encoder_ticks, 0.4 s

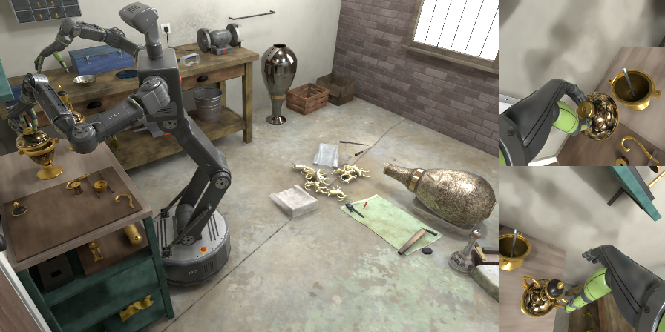R joints 104 56 -75 111 74 -83 49, 509 -221 1215, 13 2 -99, 99 11 13, 96, tips 15 -12 123, 21 106 124, 4 106 125, -13 107 122, -28 104 102. L joints 74 35 -53 100 52 -93 43, 560 152 1111, 0 0 -100, -99 13 0, 32, tips 15 -24 124, 24 -71 125, 7 -71 125, -10 -42 56, -22 -42 51. Torso joints 472. Base. Camera -20 1547 1785, -19 -79 -58, -97 24 0
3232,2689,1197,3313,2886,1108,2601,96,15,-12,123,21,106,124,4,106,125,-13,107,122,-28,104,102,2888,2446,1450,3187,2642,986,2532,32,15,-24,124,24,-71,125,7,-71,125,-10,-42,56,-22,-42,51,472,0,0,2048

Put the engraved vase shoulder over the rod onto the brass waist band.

3232,2689,1197,3313,2886,1108,2601,96,15,-12,123,21,106,124,4,106,125,-13,107,122,-28,104,102,2979,2292,1428,3080,2622,927,2568,17,16,-45,118,23,-60,122,6,-59,121,-10,-42,57,-21,-41,52,472,0,0,2048
